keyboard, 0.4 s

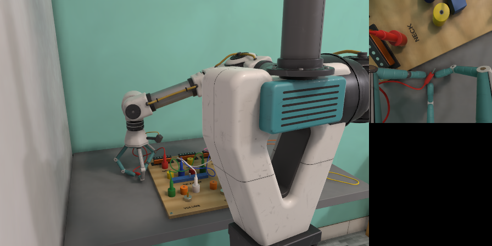R -168 536 952, 1 100 0, -62 0 -78, 25, tips 0 -18 167, 16 9 167, -16 9 168. Base. Camera 516, 0 31 95, 100 1 0

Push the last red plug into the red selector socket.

> x5 thumb 0 4 0 index -2 -1 0 middle 4 -2 0
